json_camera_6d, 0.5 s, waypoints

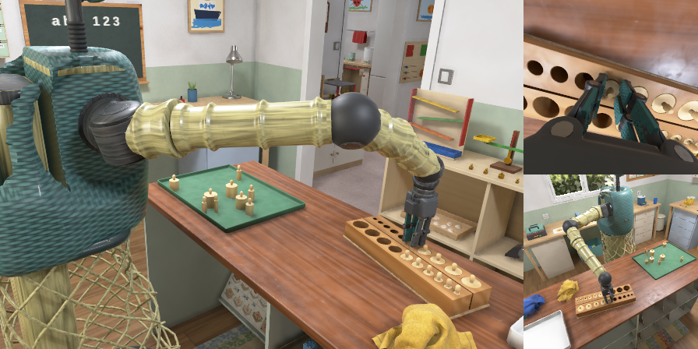R 472 196 1337, -5 93 36, 42 35 -84, 24. Base. Camera 727, 3 -93 -36
{"arm": {"position": [0.472, 0.196, 1.337], "rotation": [0.906, -0.113, 0.408, 0.421, 0.346, -0.838], "gripper": 0.024}, "base": [0.000, 0.000, 0.000]}

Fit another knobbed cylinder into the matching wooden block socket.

{"arm": {"position": [0.472, 0.184, 1.333], "rotation": [0.906, -0.113, 0.408, 0.421, 0.346, -0.838], "gripper": 0.024}, "base": [0.000, 0.000, 0.000]}
